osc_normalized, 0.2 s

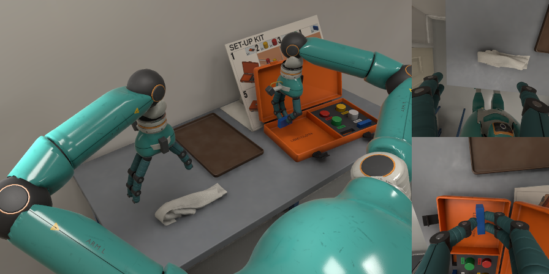R 482 -381 94, 1 1 -100, 99 -10 1, 8, tips 0 -12 145, 12 13 146, -12 13 146. L 428 99 170, 0 0 -100, 0 -100 0, 126, tips 0 75 145, 12 -74 147, -12 -74 147. Base. Camera -138 377 744, 65 -47 -60, -62 -79 -5

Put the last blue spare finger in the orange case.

[-0.170, -0.229, -0.010, -0.004, -0.010, -0.038, 1.00, 0.000, 0.000, 0.000, 0.000, 0.000, 0.000, 0.000, 0.000, 0.000, 0.000, 0.000, 0.000, 0.000, 0.000, 0.000, -1.00, 0.000, 0.000, 0.000, 0.000, 0.000, 0.000, 0.000, 0.000, 0.000, 0.000, 0.000, 0.000]
